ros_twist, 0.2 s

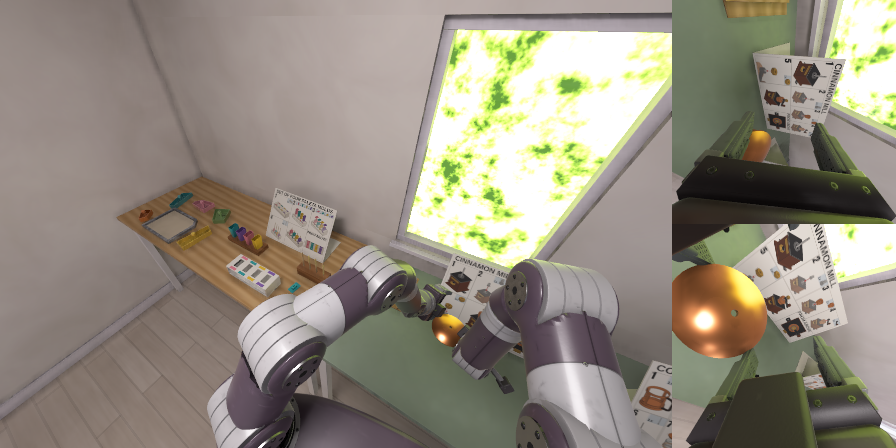R 470 -234 1178, 67 -33 -67, 52 -43 74, 80. L 539 -118 1177, 60 -45 -66, 61 -29 74, 80. Base. Camera 23 29 1871, 71 28 -65, 37 -93 0

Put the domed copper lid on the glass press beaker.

right_twist: {linear: {x: 0.000, y: 0.000, z: 0.000}, angular: {x: 0.00, y: 0.00, z: 0.00}}
right_gripper: {position: 0.080}
left_twist: {linear: {x: 0.000, y: 0.000, z: 0.000}, angular: {x: 0.00, y: 0.00, z: 0.00}}
left_gripper: {position: 0.080}
cmd_vel: {linear: {x: 0.003, y: -0.003}, angular: {z: -0.02}}
